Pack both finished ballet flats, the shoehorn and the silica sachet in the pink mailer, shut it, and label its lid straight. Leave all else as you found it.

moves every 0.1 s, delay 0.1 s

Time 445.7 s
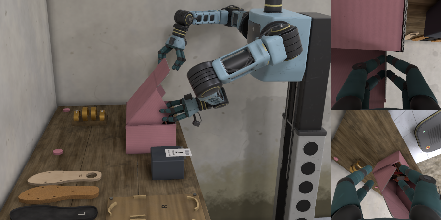C520 R503596697474595486588518456057t519463631i519536631m481536631r481463631e582552746 L499630610404526489513504401000t519507630i519493630m481493630r481507630e532582551

R461451476501499499500
R454462457496511502500
R453470447495513504500e443475474
R463482438499504502500
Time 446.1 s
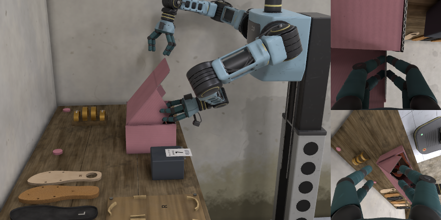C520 R490581687474595486586517453057t519463631i519536631m481536631r481463631e564545740 L499630610404526489513504401000t519507630i519493630m481493630r481507630e532582551

R475492434504491499500
R490504434510478495500
R501511438513470493500
R508515443514467492500
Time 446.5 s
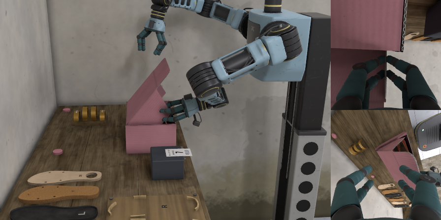C520 R484580666480597490594516470057t519463631i519536631m481536631r481463631e546539727 L499630610404526489513504401000t519507630i519493630m481493630r481507630e532582551

R510516448513467492500
R509521458511473493500
R509526471508481495500
R513530485504489498500e492504490
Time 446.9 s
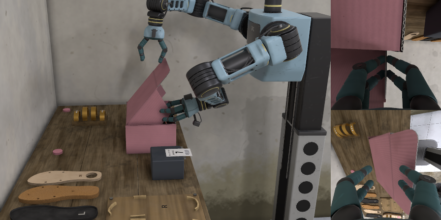C520 R487587651491600499599509504057t519463631i519536631m481536631r481463631e536538714 L499630610404527489513504401000t519507630i519494630m481493630r481507630e532582551

R518531495
R519533500
R516536501 L501500501500500501500
R509539500m500503501 L501499500
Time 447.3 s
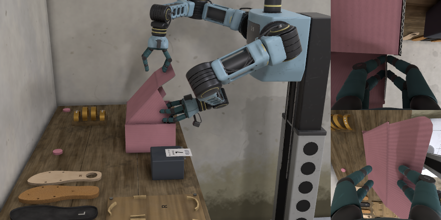C520 R492597650491600499599509509055t519463631i519534631m481534630r481463631e536541715 L499631610404526489512503401000t519508631i519494630m481493630r481506630e532582552

R501541499i500503500m500504501 Lt499491496i501519489r501483492
R493537499i500504500m500505501
R489532499i500503500
R490521500i500501500m500505501
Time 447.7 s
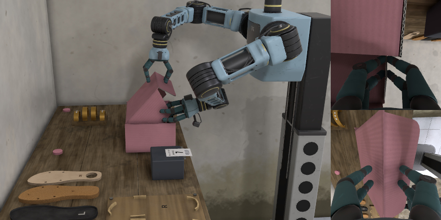C520 R491608649492600499599508509057t519463631i519537631m481537631r481463631e535546715 L499631610404525489512504401000t518508631i519494630m481493630r481506630e532582552

hold
R498506501m500501501 Lt500491496r501482490
Ri500498501
Rm500498500
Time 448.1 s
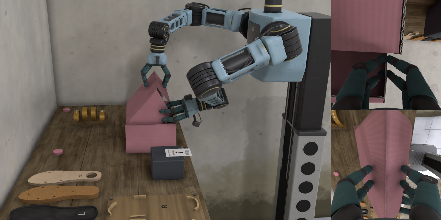C520 R490610649492600500599508509059t519463631i519539631m481540632r481463631e534547714 L499631609404526489513504401000t518508631i519494630m481493630r481506630e532582551

Ri500497501 Li501519489r501483491
Rm500497500 Lt500495498i500510495m500509496r500491496
Rm500497500 Lt499500500i500501500m500499500r500499500
Ri500497500m500497500 Lt500502500i500498500m500498500r500502500
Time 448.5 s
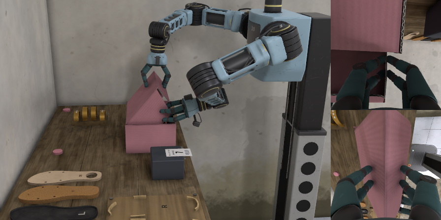C520 R490611649492600500599508509058t519463631i519538631m481538631r481463631e534547714 L499631610404526489513504401000t518508631i519493631m481492631r481507631e532582551

Rm500497500 Lt500504500i500496500m500496500r500504500
Ri500497500m500497500 Lt500511500i500489500m500490500r500510500
Rm500497500 Lt500512500i500489500m500490500r500513500
Ri500497501m500496500 Lt500511500r500511500
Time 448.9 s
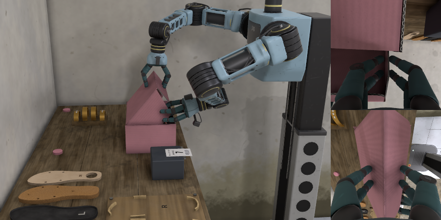C520 R490611649492600499599508509057t519463631i519537631m481538631r481463631e534547714 L499630610404526489512504401017t518518631i519484631m481484631r481516631e532582551

Lt500504500m500496500r500505500
Ri500496500 Lt500499500i500498500r500501500
Lr500499500
Rm500496499
hold
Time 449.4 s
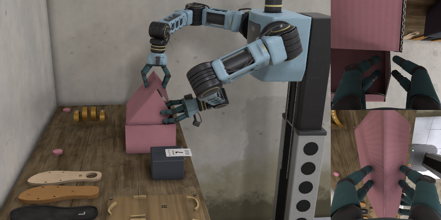C520 R490611649492600499599508509057t519463631i519536631m481536631r481463631e534547714 L499630610404526489512504401024t518520631i519480631m481480631r481521631e532582551

Rr500501500
hold
L507499500
L518496501
Rm500497500 L530493503e505510502
Rt499500500 L537492504e523538486
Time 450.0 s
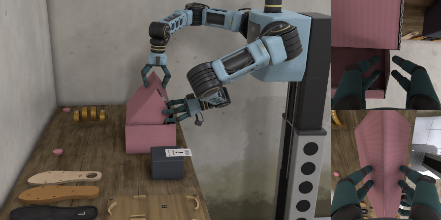C520 R490611649492600499599508509057t519463631i519536631m481536631r481463631e534547714 L504629610404526489512504401024t518520631i519480631m481480631r481520631e533583552

L533493493e535548470
L522496474499499501500e538541453
Ri500498500 L513497456493501501500e532519446
L508497448484503501500e526502443
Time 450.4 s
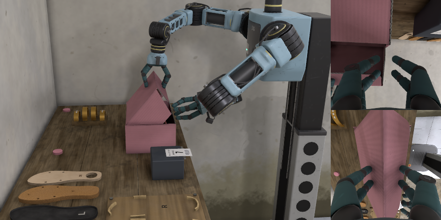C520 R490611649491600499599509509057t518463631i519536631m481536631r481463631e534547714 L513627605404527489512502401024t518520631i519480631m481480631r481520631e544596540

Rm500498500r500502500 L508497448475506501500e525495446
Rt501500500 L509499452468507501500e527495452
R503506501500501505500 L512504460465507500500e530500460
R511515502499501513500r500502499 L515511468463507500500e533505469
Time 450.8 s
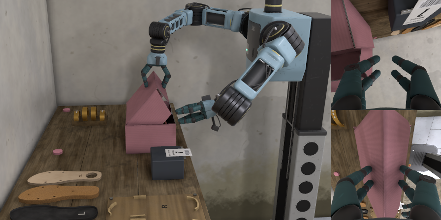C520 R490611649491600500599509509057t519463631i519536631m481536631r481463631e535547714 L516626588404523488505470405024t518520631i519480631m481480631r481520631e553595523

R518525502499501520500 L519517475462507500500e534509477
R522532503498500525500 L521521480462508500500e535510481
R522535503498500527500 L522522482462508499500e536510483
R520537502497500528500 L521523482462508499500e535508484
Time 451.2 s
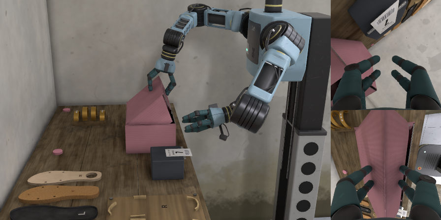C520 R495620650466594498594534508057t519463631i519536631m481536631r481464630e539550721 L523632581403519488496433426024t518520631i519480631m481480631r481520631e565598516

R518535501497500521500r500500501 L521523482462508499500e529504487
R515530500498500509500 L521523482463508499500e526502488
R512524501500500493500 L521523483463508499500e520500491
R510519501502500479500 L521523482464508499500e516499492
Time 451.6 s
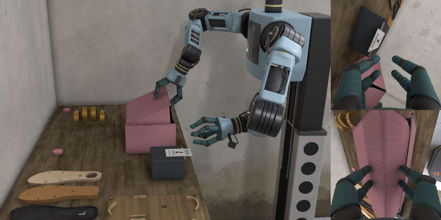C520 R500629650453588496588548508058t519462631i519536631m481536631r481462631e540556723 L529639575402516489489408462024t518520631i519480631m481480631r481520631e574599512

R508517501502500470500t499502500i500499500m500499500 L519520484467507500500e515499493
R505515500502500468500i500501500m500501500r500503500 L516516487474506500500e514499494
R504515500501500470500t500503500 L511511492482503500500
R503513499501500476500m500502500
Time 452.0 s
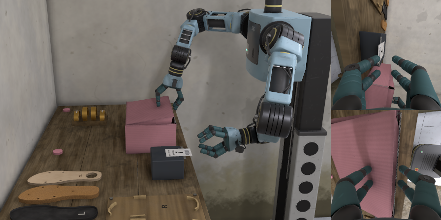C520 R503635651485599499598515509056t518463631i519535631m481535631r481462631e537555718 L535645570401514491487401495024t518520631i519480631m481480631r481520631e579599511

R502511499501500483500t500502500i500501500 L503503499
Rm500501500r500503500 L501501500499500500500
R501504500500500496500 L501501500
hold
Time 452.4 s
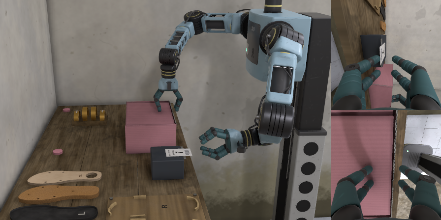C520 R503637650499600500600501509055t518464631i519536631m481536631r481464631e535557715 L535645570401514491486401499024t518520631i519480631m481480631r481520631e579600511

hold
hold
R499483500500499500500t500505500i500495500m500495500r500506500 L493507499
R494466497500496501500i500493499m500492499r500508499 L485513498
R477457488501486502500t500510498i500484497m500484497r500515497 L480515498
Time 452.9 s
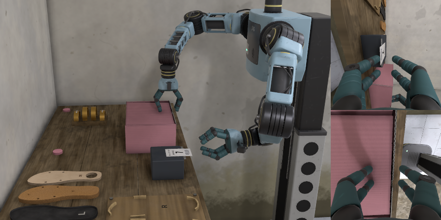C520 R503635650500600500600500509051t518467631i519534631m481534631r481467631e535555715 L534646570401513491487401499024t518520631i519480631m481480631r481520631e579600511

R461462479501475503500t500515497i500478495m500478495r500521495 L480512499
R449470472501468503500t500499501i500502501m500502501r500497501 L482508499
R447475471501467503500 L483507498
R455480475500472503500 L485504498
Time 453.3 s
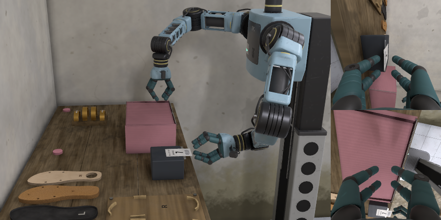C520 R490622643498600500593502536031t518475630i519522630m481522629r481478630e530551705 L528650569401513491487401499024t518520631i519480631m481480631r481520631e577600512

R467485482500479503500m500506501 L486503499
R482492490500487503500
R492497496
L500501501
